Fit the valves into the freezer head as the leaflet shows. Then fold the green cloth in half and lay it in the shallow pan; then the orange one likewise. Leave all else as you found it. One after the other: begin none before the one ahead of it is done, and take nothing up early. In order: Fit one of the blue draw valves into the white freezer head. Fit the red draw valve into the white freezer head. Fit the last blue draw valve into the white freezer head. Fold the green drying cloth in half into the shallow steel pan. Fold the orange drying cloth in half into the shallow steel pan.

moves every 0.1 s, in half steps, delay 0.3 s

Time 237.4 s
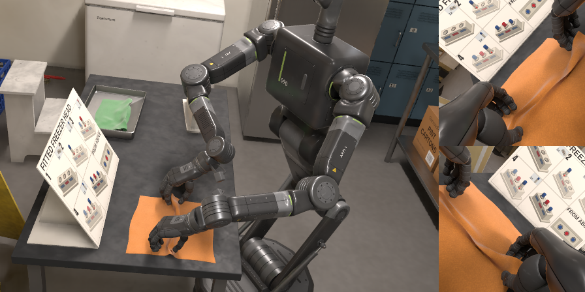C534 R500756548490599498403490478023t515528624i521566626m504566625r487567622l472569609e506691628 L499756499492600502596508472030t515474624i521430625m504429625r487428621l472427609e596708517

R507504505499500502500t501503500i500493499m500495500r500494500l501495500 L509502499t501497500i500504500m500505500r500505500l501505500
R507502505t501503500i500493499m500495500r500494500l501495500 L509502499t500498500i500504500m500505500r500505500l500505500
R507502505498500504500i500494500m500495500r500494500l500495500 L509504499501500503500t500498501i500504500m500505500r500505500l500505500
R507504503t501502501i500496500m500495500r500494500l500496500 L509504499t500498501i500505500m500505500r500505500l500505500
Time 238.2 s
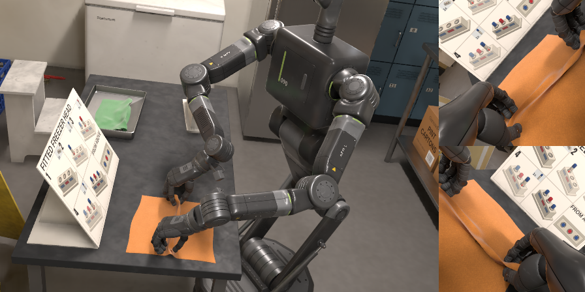C534 R501757548495600499403494478006t515535624i521554626m504557625r487555622l472559609e506691628 L500757499497600501596503471015t515468624i521437625m504439625r487438621l472437609e596707516

R511504505501500503500i499496499m500498499l500495500 L513504499t500497500i500508499m500506500r500505500l500505500
R513506505499500502500t501507498i499494498m501495498l500496500 L513506499500500500500t500496500i500508499m500506500r500505500l500505500
Rt502510497i499491497m501494497 L513506499t500495500i499504499m501507499r500505500l500505500
R508504506 L514506497500500500500t500495500m501502499r500505500l500504500
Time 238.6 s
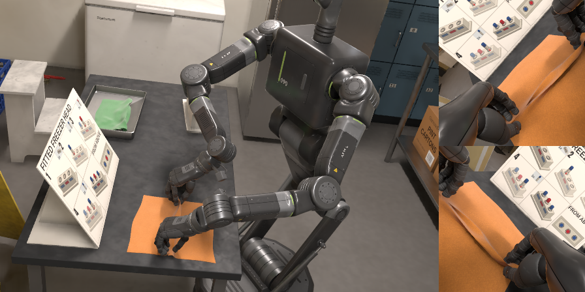C534 R502756548492600498403492478001t514537625i522552626m503555627r487548621l472553609e506691628 L501757499495600501596505471007t515464624i521440627m504444626r487445622l472444609e598708516

Lt500494500r500504500
Lt500493499m500502498
L507508499t500493499
Lt500496498i500509497m500505497
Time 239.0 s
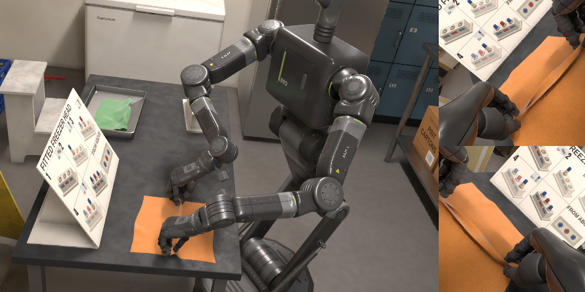C534 R503756548491600498403490478001t514538625i522552626m504555627r487547621l472549609e506691628 L502756498494600501596507471002t515461625i521442627m504445627r487451622l472450609e600709515

Lt500492497i500511497m500507497
Rt501509497
hold
hold
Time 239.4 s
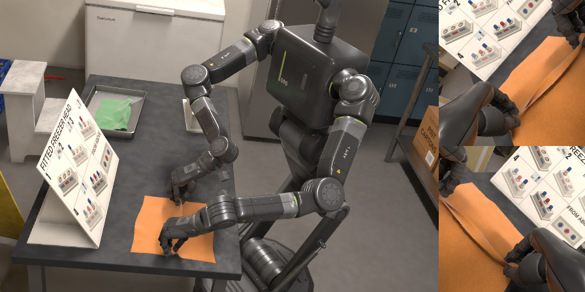C534 R503756548491600498403490478001t514538625i522552626m504555627r487547621l472549609e506691628 L503756498493600502596507471002t516458625i522440627m504443627r487453622l472451609e600709515

hold
R505502504e498490495 L507506499
Re497486492
R505500504 L507504499
R505498504 L506502500
R505496504 L506500500
hold
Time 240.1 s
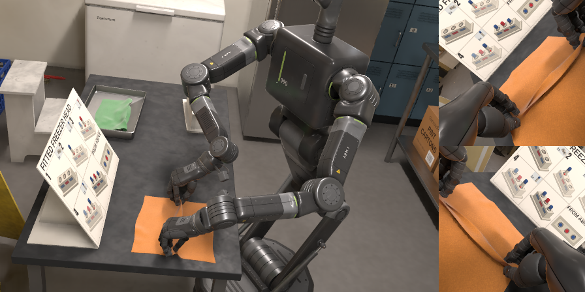C534 R503756548491600498403490478001t514538625i522552626m504555627r487547621l472549609e506690627 L503756498493600502596507471001t516459625i522441627m503444627r487453622l472451609e600709515

hold
hold
R500496504 L504498500
R500490504 L504494500
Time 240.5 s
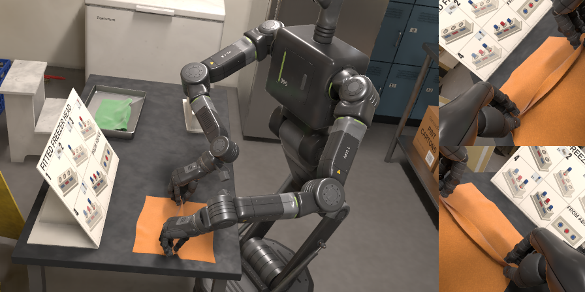C534 R504756548491600498403491478000t514537625i522552626m504554627r487547621l472549609e506689627 L503756498494600502596507471000t516458625i522442627m503445627r487453622l472451609e601709515

R500482504 L503486499
R501474503 L503476499
R501462503 L500462500
R498454504 L502454501
R498466504 L502464501
